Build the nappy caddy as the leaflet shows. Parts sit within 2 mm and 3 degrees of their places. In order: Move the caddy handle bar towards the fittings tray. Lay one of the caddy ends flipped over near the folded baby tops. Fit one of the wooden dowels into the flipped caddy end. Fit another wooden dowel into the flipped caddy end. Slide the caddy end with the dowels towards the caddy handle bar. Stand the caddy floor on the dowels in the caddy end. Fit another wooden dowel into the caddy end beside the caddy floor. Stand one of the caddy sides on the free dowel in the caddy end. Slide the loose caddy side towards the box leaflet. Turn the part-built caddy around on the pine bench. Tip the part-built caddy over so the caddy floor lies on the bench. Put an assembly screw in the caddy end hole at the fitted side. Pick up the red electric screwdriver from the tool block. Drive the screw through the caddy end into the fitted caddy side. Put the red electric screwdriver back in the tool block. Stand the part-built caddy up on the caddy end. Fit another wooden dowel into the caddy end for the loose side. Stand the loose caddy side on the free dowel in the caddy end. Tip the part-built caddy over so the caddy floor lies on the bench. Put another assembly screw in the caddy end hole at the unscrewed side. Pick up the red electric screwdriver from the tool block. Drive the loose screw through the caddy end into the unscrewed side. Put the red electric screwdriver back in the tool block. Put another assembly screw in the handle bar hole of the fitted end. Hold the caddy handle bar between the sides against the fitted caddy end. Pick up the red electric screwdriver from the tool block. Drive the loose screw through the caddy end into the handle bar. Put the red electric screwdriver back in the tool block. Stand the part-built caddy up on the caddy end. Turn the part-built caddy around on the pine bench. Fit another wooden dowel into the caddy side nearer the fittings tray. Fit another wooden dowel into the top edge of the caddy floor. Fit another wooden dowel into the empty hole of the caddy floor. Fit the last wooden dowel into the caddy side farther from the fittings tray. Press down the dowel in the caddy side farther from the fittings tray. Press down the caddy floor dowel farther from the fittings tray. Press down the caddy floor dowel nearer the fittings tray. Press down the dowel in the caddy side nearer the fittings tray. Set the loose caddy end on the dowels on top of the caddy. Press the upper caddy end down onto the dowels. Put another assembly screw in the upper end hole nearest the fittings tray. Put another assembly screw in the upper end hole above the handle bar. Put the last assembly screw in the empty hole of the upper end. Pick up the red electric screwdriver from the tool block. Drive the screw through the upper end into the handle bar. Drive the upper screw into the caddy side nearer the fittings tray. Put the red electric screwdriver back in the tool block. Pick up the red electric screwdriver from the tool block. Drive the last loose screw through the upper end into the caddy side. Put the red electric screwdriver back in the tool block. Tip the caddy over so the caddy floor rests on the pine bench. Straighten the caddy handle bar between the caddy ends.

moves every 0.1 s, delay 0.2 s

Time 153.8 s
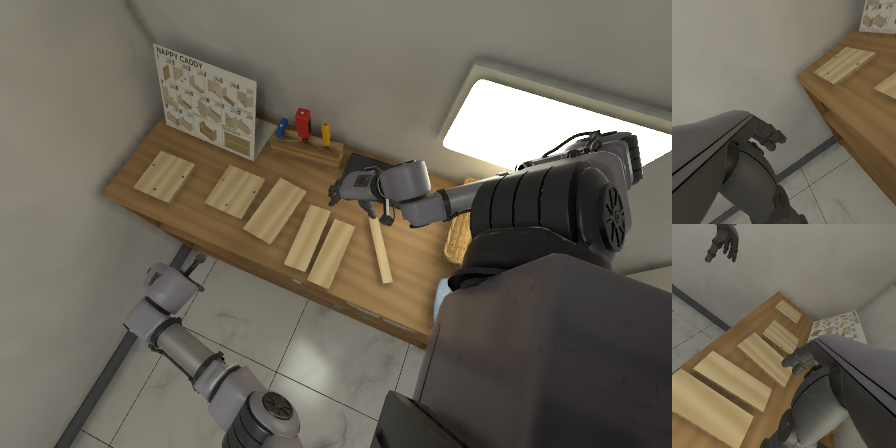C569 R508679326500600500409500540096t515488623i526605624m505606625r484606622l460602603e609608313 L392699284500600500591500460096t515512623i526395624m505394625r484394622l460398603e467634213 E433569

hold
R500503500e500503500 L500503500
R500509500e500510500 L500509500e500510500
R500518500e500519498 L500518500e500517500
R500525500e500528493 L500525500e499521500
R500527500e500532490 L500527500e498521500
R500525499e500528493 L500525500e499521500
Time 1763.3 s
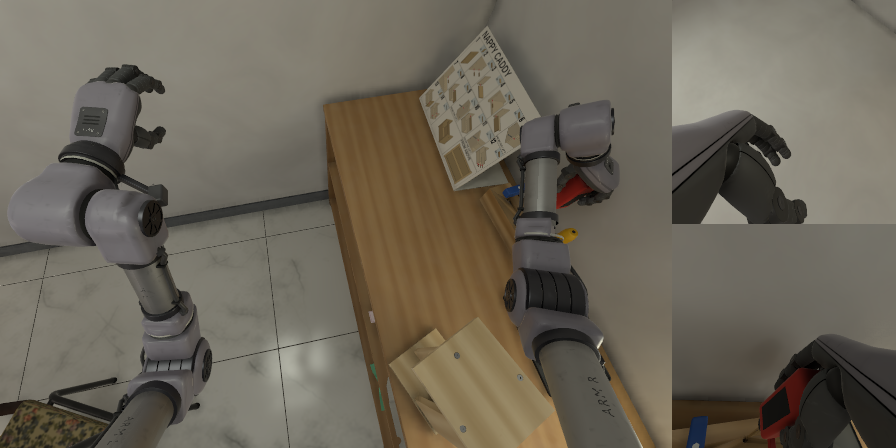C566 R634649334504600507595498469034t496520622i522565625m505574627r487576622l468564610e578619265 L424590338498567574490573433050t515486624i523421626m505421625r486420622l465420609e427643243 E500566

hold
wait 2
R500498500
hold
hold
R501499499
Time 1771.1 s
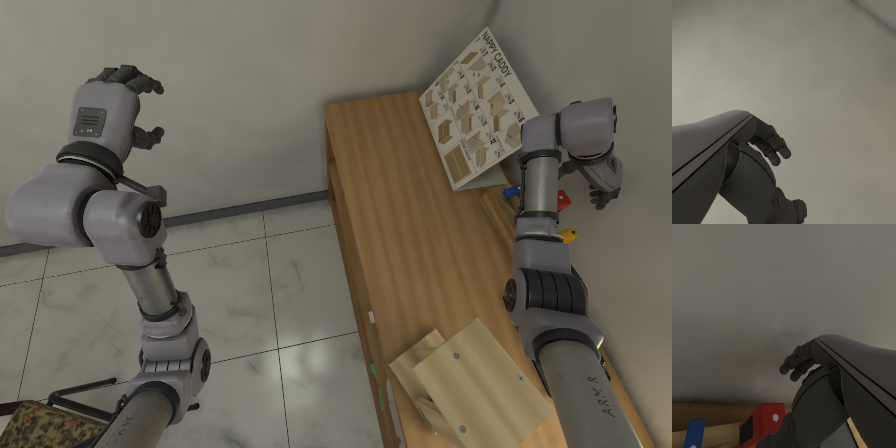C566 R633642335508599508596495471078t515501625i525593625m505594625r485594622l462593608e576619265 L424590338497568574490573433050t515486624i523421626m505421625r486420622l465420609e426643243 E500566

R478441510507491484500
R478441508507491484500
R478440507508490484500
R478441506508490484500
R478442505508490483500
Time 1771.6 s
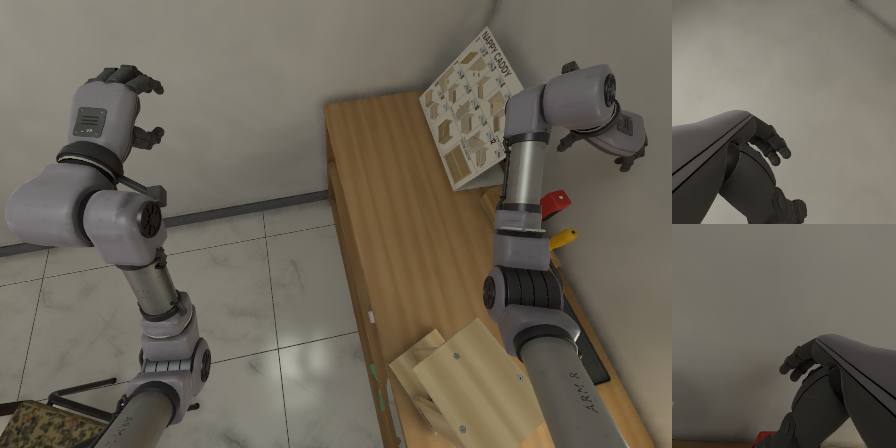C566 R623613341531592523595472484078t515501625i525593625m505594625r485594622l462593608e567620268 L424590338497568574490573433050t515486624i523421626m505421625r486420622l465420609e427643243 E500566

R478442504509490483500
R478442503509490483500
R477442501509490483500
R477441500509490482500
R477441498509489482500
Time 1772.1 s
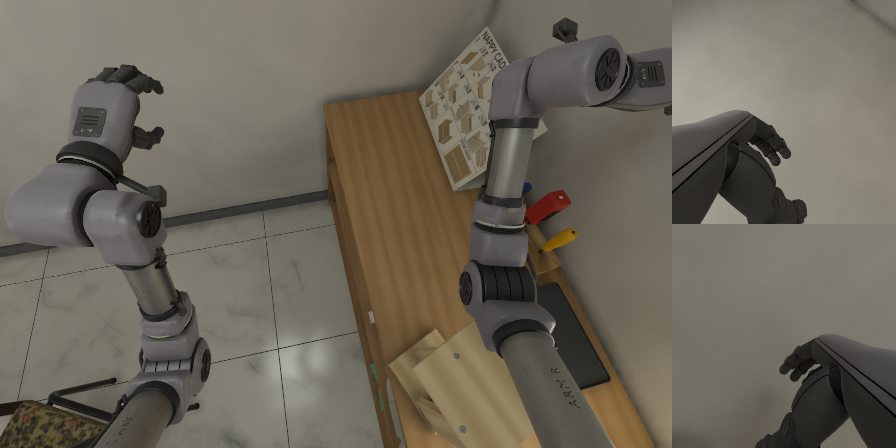C566 R613582344550575542584447494078t515501625i525593625m505594625r485594622l462593608e557618270 L424590338497568574490573433050t515486624i523421626m505421625r486420622l465420609e426643243 E500566

R478442497509489482500
R477441495509489482500
R477443494509489482500
R477443492509489481500
R477443490510488481500
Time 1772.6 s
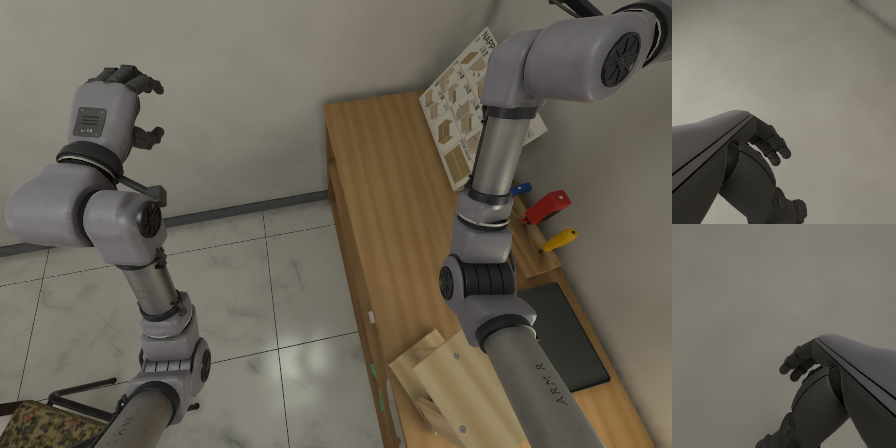C566 R601551343560550562564424499078t515501625i525593625m505594625r485594622l462593608e549616273 L424590338497568574490573433050t515486624i523421626m505421625r486420622l465420609e426643243 E500566

R477444489510488481500
R478445488509488481500
R478445486509489481500
R477444483510488480500
R477446482510488481500
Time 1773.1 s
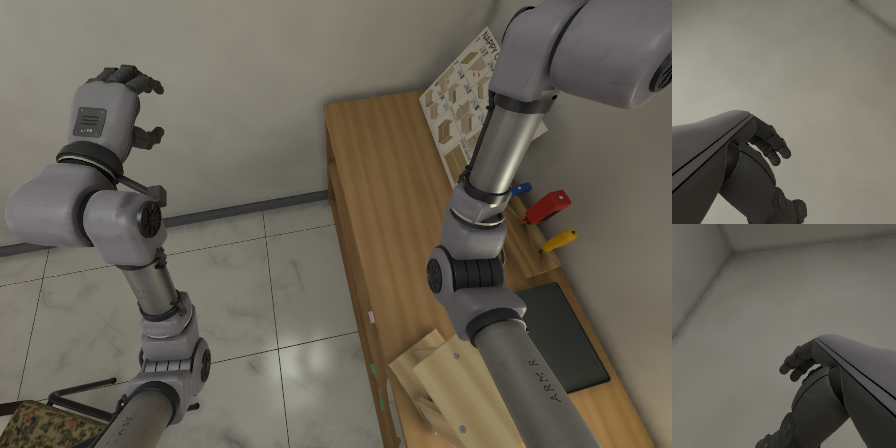C566 R590521339558519579536407496078t515501625i525593625m505594625r485594622l462593608e545610276 L424590338497568574490573433050t515486624i523421626m505421625r486420622l465420609e426643243 E500566

R478448480510488481500
R480450479510489482500
R482457480509490484500
R485465482507492487500
R489475486505494490500
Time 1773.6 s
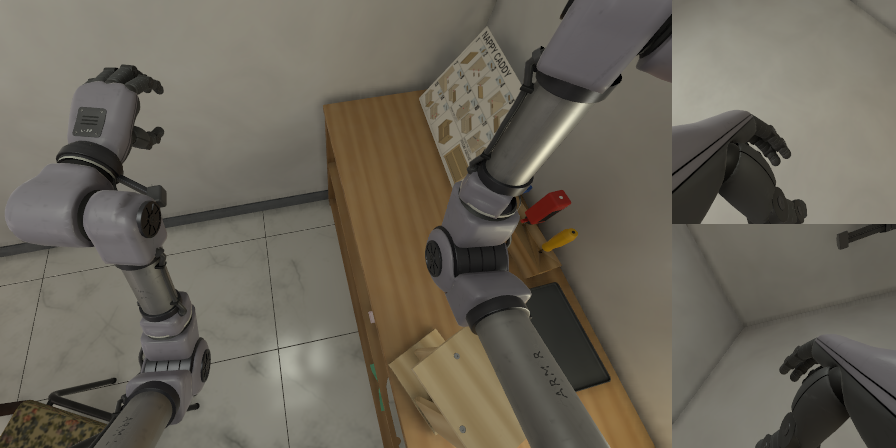C566 R578493329542488590506401485078t515501625i525593625m505594625r485594622l462593608e543601280 L424590338497568574490573433050t515486624i523421626m505421625r486420622l465420609e426643243 E500566

R492483489503496493500
R496491494502497496500
hold
hold
hold
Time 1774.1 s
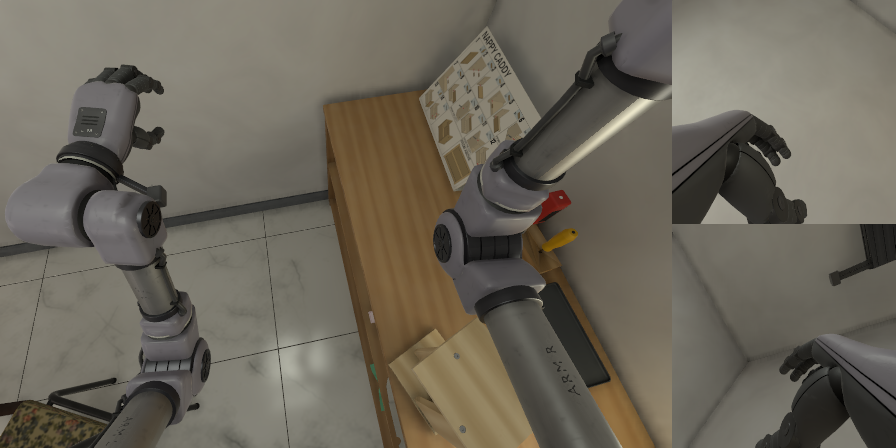C566 R573483324532478592494403478078t515501625i525593625m505594625r485594622l462593608e545596282 L424590338497568574490573433050t515486624i523421626m505421625r486420622l465420609e426643243 E500566

hold
R500500500
R500495500e499495500 L500495500e500495499
R500487500e499486500 L500487500e500487499
R500478500e499478500 L500478500e500479500
R500475500e500475501 L500475500e500476501
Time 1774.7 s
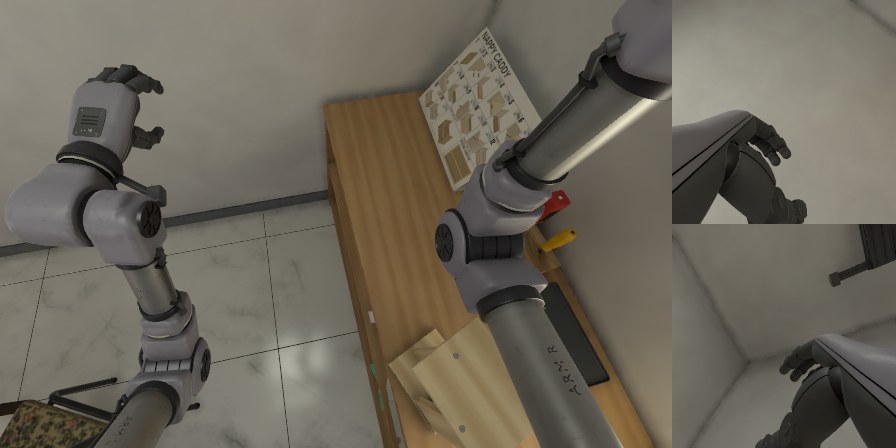C566 R573483324532477592494403478078t515501625i525593625m505594625r485594622l462593608e545596282 L424590338497568574490573433050t515486624i523421626m505421625r486420622l465420609e426643243 E500566

R500474500e500474501 L500473500e500475502
R500479500e500478500 L500478501e500478499
R500486500e499485499 L500486500e500484496
Le500493496
hold
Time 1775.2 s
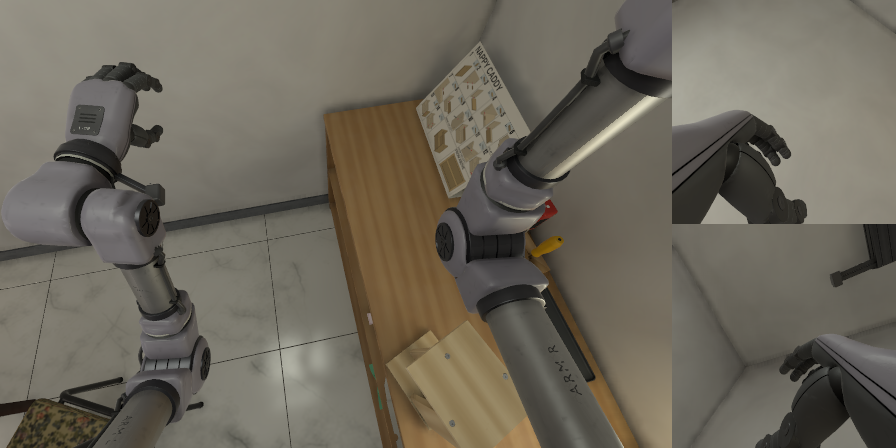C566 R573483324532477592494403478078t515501625i525593625m505594625r485594622l462593608e545596282 L424590339497567574490573433050t515486624i523421626m505421625r486420622l465420609e426643243 E500566

hold
hold
hold
B499500499
B496499494
B492497486
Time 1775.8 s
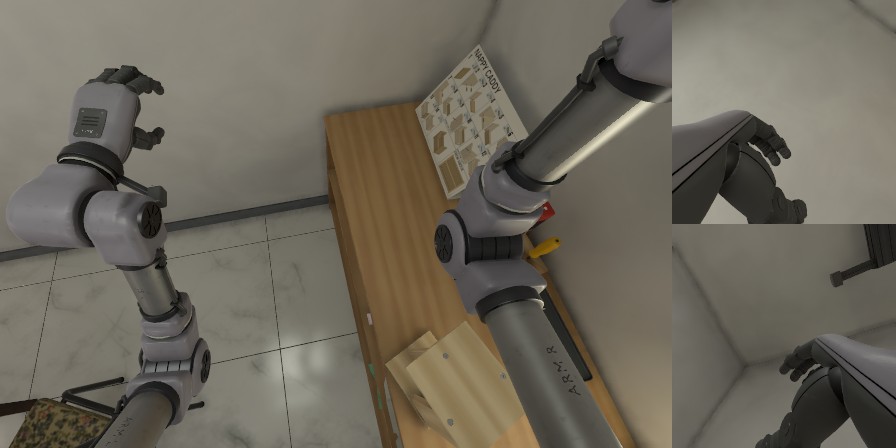C566 R573484324532477592494403478078t515501625i525593625m505594625r485594622l462593608e545597282 L424591338497568574490573433050t515486624i523421626m505421625r486420622l465420609e426643243 E500566

B488495478
B483494469
B478492462
B474491454
B469490447
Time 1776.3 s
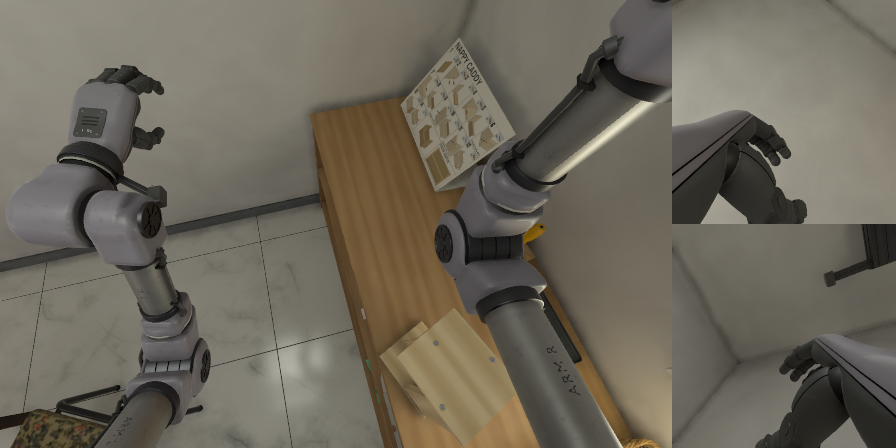C566 R573483324532477592494403478078t515501625i525593625m505594625r485594622l462593608e547597280 L424590338497568574490573433050t515486624i523421626m505421625r486420622l465420609e428643243 E500566

B466489440
B462488434
B460487429
B457486425
B454486420
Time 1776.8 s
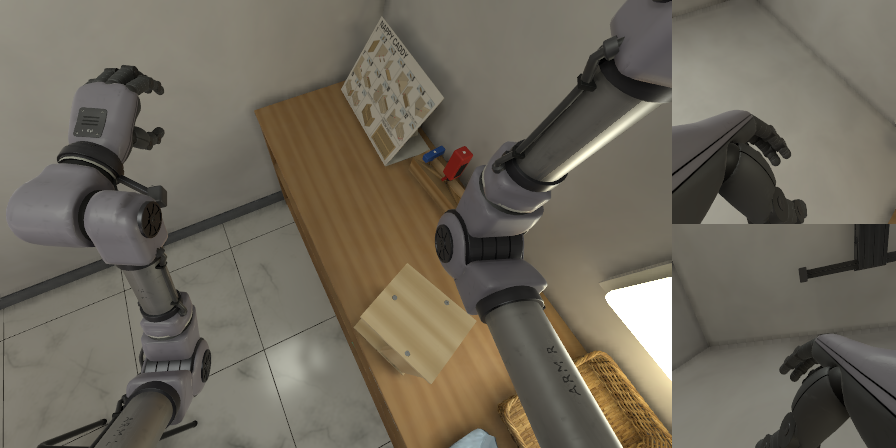C566 R573483324532477592494403478078t515501625i525593625m505594625r485594622l462593608e548597278 L424591338497568574490573433050t515486624i523421626m505421625r486420622l465420609e429643243 E500566

B452485416
B451485414
B449485412
B449485413
B449485411
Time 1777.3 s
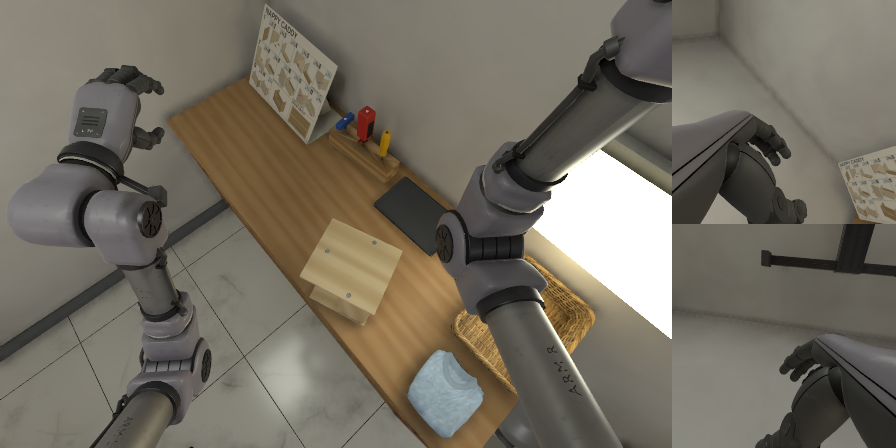C566 R573483324532477592494403478078t515501625i525593625m505594625r485594622l462593608e549597278 L424591338497568574490573432050t515486624i523421626m505421625r486420622l465420609e429643243 E500566

B451485413
B451485414
B451485415
B454486421
B457487425
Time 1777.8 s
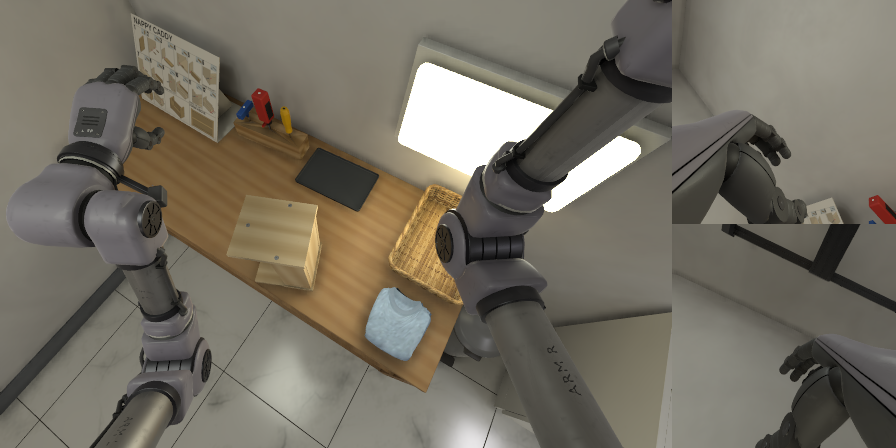C566 R573483324532477592494403478078t515501625i525593625m505594625r485594622l462593608e549597278 L424591338497568574490573432050t515486624i523421626m505421625r486420622l465420609e429643243 E500566

B459487427
B462488433
B465488439
B469489445
B473491452
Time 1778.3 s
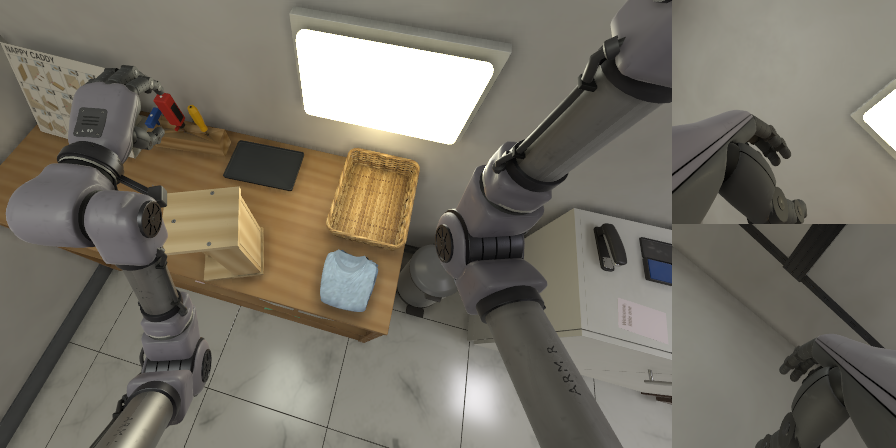C566 R573483324532477592494403478078t515501625i525593625m505594625r485594622l462593608e548597279 L424591338497568574490573432050t515486624i523421626m505421625r486420622l465420609e428643243 E500566

B477492460
B482494468
B487495476
B492497485
B496498493
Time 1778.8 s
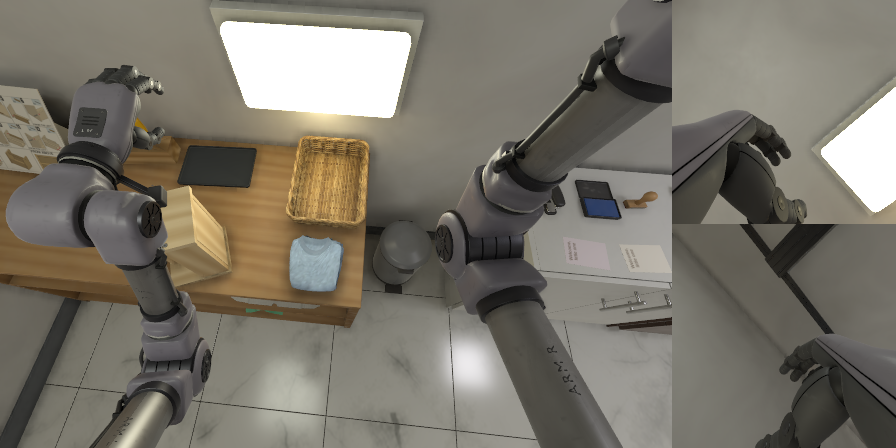C566 R573484324532477592494403478078t515501625i525593625m505594625r485594622l462593608e546597281 L424591338497568574490573432050t515486624i523421626m505421625r486420622l465420609e427643243 E500566

hold
hold
hold
hold
hold
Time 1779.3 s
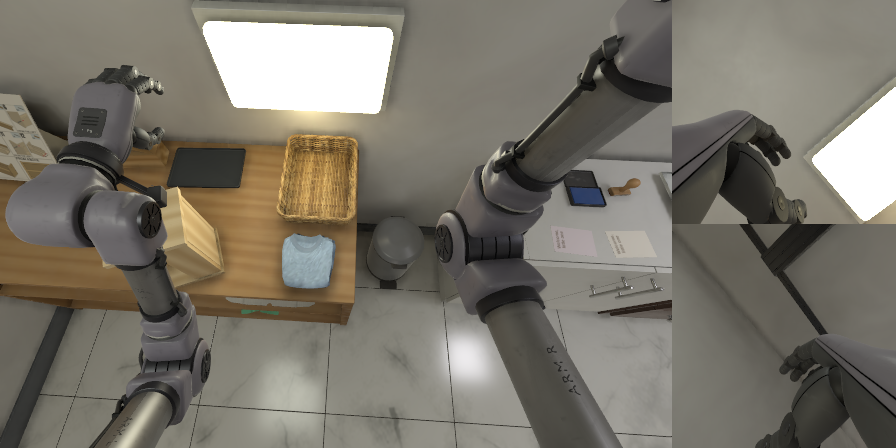C566 R573483324532477592494403478078t515501625i525593625m505594625r485594622l462593608e545597282 L424590338497568574490573433050t515486624i523421626m505421625r486420622l465420609e426643243 E500566

R500506501498500500500 L505509493503502500500t500497500i500503500m500503500r500503500l501503500
R500512501497499500500 L511519486507503500500t500495500i500505500m500505500r500505500l501505500
R500520501495498500500 L515528476510504500500i499505500m500505500
R500523502493498500500 L516529471513504500500t500496500i500504500m500505500r500505500l501504500
R500527503492498500500 L513526467514504500500m500501500
